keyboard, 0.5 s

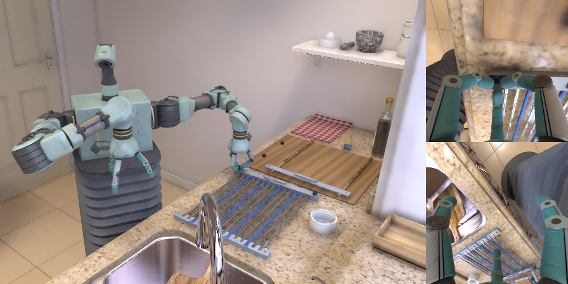R -272 685 1186, 0 100 0, 24 0 97, 142, tips 0 -82 147, 71 41 147, -71 41 147. L 132 854 1577, 1 100 0, 100 -1 -3, 13, tips 0 14 131, 13 -7 130, -13 -6 130. Base. Camera 1128, 1 42 91, 100 -2 0

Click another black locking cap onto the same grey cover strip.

R> d1 L> d1 r15 s1 x13 index 1 0 1 middle 0 0 2
